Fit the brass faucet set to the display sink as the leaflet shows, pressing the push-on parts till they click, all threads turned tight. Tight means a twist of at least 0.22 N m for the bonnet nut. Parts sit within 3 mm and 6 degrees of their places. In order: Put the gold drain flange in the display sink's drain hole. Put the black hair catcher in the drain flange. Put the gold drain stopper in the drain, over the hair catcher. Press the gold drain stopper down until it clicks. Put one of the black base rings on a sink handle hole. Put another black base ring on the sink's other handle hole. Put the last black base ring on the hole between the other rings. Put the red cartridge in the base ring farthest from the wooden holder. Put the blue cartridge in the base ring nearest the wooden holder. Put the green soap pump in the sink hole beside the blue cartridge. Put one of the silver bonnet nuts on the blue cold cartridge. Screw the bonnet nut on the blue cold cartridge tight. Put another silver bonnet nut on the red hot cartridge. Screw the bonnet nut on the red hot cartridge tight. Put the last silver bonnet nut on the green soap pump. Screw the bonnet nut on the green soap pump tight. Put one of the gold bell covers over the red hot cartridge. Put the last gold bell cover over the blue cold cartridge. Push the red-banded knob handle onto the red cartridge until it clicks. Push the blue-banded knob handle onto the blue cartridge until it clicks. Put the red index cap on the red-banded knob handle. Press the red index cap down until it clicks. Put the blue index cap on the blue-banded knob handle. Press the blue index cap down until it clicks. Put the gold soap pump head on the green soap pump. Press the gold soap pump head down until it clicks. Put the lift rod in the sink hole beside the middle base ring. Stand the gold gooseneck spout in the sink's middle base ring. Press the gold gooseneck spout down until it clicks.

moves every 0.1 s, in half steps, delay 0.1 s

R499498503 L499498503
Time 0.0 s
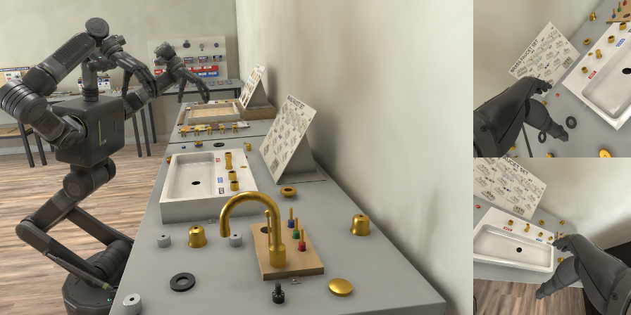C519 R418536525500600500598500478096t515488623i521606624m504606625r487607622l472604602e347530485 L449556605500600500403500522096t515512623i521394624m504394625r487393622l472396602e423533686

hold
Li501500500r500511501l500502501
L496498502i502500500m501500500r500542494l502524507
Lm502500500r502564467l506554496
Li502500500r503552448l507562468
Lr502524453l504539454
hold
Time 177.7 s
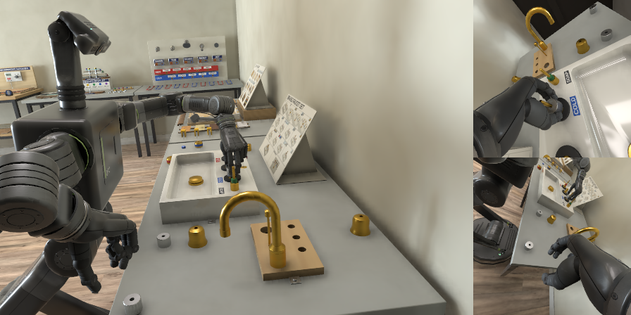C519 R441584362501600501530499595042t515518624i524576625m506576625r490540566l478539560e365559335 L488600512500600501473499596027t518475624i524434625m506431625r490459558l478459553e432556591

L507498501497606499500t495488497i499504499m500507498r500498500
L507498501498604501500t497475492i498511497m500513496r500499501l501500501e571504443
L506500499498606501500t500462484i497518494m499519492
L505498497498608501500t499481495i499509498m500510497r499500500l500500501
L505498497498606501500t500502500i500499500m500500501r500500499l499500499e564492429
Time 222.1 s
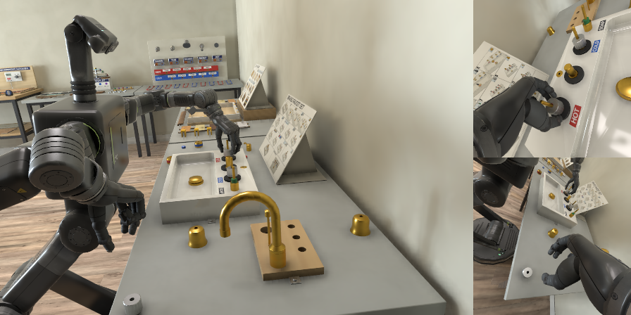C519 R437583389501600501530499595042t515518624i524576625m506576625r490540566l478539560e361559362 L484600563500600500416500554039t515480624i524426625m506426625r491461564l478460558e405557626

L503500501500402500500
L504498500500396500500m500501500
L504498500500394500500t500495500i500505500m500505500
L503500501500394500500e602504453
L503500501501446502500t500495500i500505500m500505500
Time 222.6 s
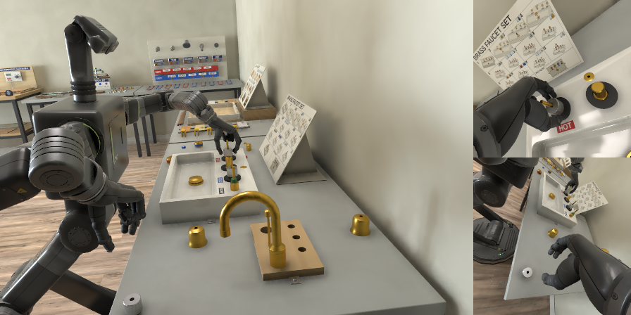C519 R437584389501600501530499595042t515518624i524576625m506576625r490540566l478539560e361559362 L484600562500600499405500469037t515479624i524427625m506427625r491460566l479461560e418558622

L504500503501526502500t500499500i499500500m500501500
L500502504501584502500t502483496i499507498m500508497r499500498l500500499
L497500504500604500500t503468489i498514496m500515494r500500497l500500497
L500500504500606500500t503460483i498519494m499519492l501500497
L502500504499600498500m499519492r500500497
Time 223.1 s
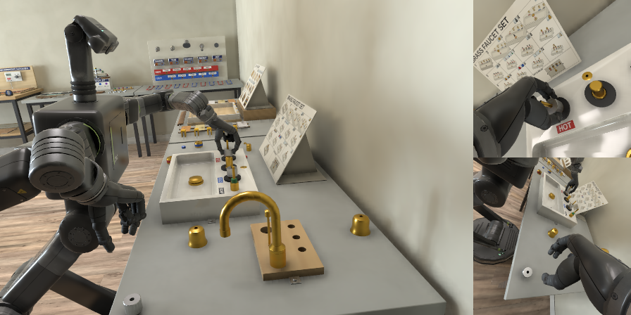C519 R437584389501600501530499595042t515518624i524576625m506576625r490540566l478539560e361559362 L484600562499600500400499491028t518474624i524432625m506431625r490460565l479461558e413558624

L505498504497594499500i497520493m500521491r500500497l501499497
L505498504497592499500t500466486i497518495m501520492
L506498503497592499500t498471489i498515496m501516494r500500497
L506500503497594499500t497478493i499510497m500512496r500500497l500500498e528500494
L505500502497596499500t495485495i499507498m500509497l500500498
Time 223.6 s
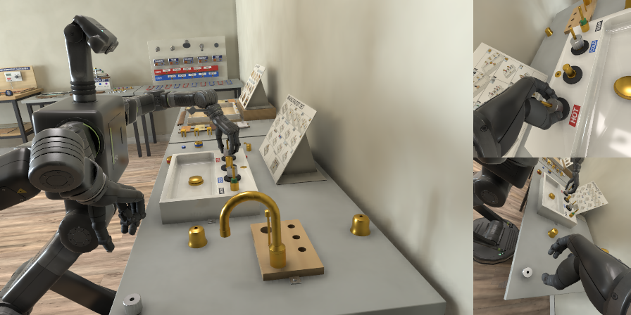C519 R437584389501600501530499595042t515518624i524576625m506576625r490540566l478539560e361559362 L484600562499600500427499568026t518473624i524433625m506431625r490460561l479460554e406558626

L505498502500602500500t495490497i499504499m500506498r500499497l500500498
L505498502500606500500t494493498i499503499m500505499l500499498
L505498502497608499500t495491498m500506498
L506498499497608499500t496487497i498505499m500508498r499499500l500499500
L506500499498608501500t499494499i499503500m500504499e588504448
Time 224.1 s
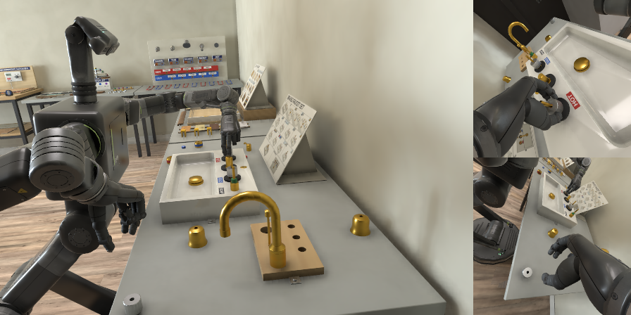C519 R437583389501600501530499595042t515518624i524576625m506576625r490540566l478539560e361559362 L484600563500600501508499600028t517475624i525433625m506431625r491459557l479459551e422560621

L506498499498604501500t501500500i501500500m500499500r500500501l500501501
L505498497498548501500t500501500i501499500r501501500
L505500497500466500500t499502500i500498500m500498500
L502498499500412500500t499502500i499498500m500497500e435492544
L499498503498396501500t500503500i499497500m500496500
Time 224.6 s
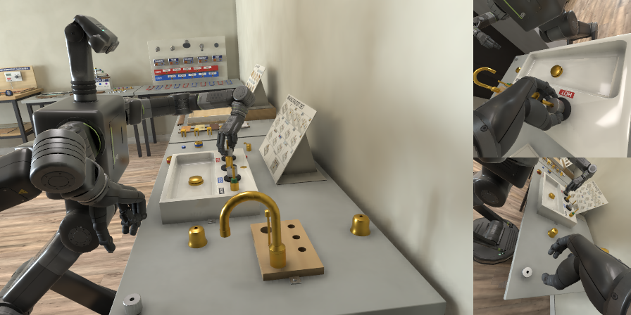C519 R438584389500600501530499595042t515518624i524576625m506576625r490540566l478539560e361559362 L485601562500600500554500584032t518478625i525430625m506430625r491459558l478460552e433561614

L499498503498392501500
L500498500500392500500t500502500i500498500r500500501l501500501
L500498500500396500500t499501500i500498500r500501503l501501502
L500500500499400498500t498500500r499499505l500501505
L500500500499404498500i499499500r499500504
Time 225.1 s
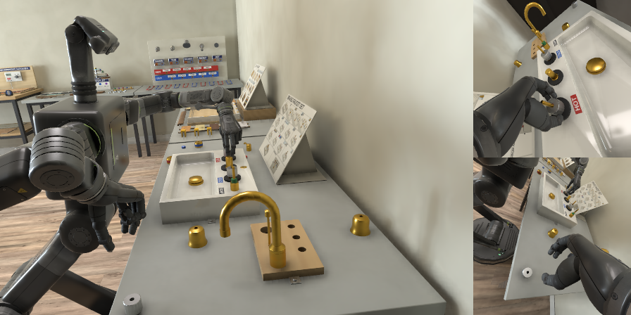C519 R437583389501600501530499595042t515518624i524576625m506576625r490540566l478539560e361559362 L484600563499600501464499593039t517480625i524427625m506426625r491460559l479460553e413559624

L502498499497408499500r499501503e463484511
L503498501498408501500r500500502l500500502
L503500501500408500500r500500502
L503500501500406500500r500500502l501500502
L503500501500402500500r500500502
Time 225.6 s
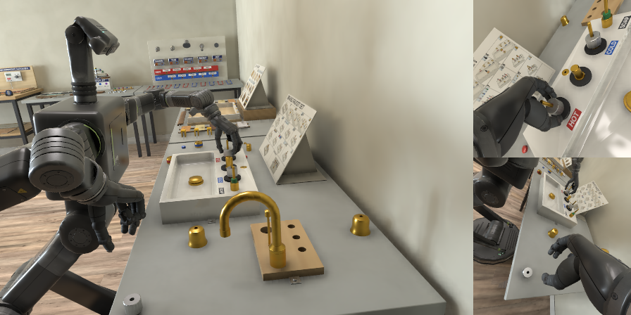C519 R437584389501600501530499595042t515518624i524576625m506576625r490540566l478539560e361559362 L484600563500600500407500536039t516480625i523426625m506426625r490460564l478461558e406556626

L504500500500396500500t499498500i500502500m500502500
L504500500500394500500t499495500i500505500m500505500
L504500500501398502500t500495500i500505500m500505500
L504498503501462502500t500495500i500505500m500505500
L501500502501542502500t501491498i500504499m500504498e461492517
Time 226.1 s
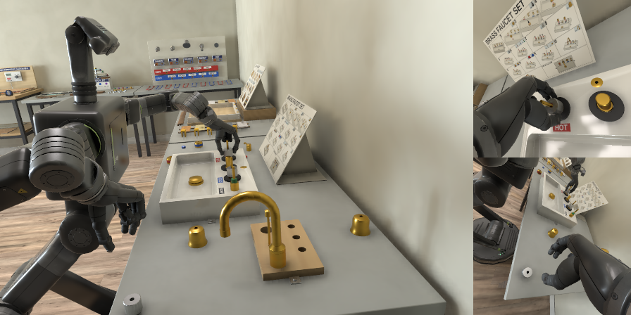C519 R437584389501600501530499595042t515518624i524576625m506576625r490540566l478539560e361559362 L484600562500600499414500449032t515477625i524430626m506430626r490460566l479461559e424558620

L497502504501592502500t502476493i499510497m500511496r500500498l500499498
L498500505500606500500t503462484i498517494m500517492r500500497l500500497
L500500504500604500500t502462483i498518494m500519492l501500497
L503500505499598498500t501461482i497520493m499521491r500500497l501500497
L505500504497594499500t500462483r500500497
